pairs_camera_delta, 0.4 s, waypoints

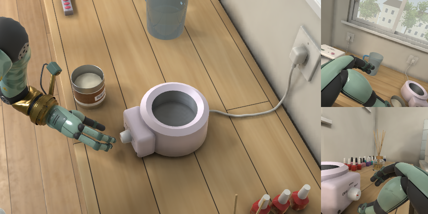R -114 57 871, 78 32 54, 39 44 -81, 49, tips 13 9 105, 20 70 105, 5 70 105. L -354 -265 819, 68 73 4, -61 60 -51, 81, tips 13 10 103, 18 -89 104, 3 -89 105. Camera 769, 4 -62 -78

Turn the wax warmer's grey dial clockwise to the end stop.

R: position x=+23 y=+3 z=+15 rotation rx=-0.7 ry=-0.5 rz=-0.3 grip=-14 thumb thumb_x=+0 thumb_y=+8 thumb_z=+0 index index_x=+0 index_y=-8 index_z=+0 middle middle_x=+0 middle_y=-8 middle_z=+0 | L: position x=+0 y=+0 z=+0
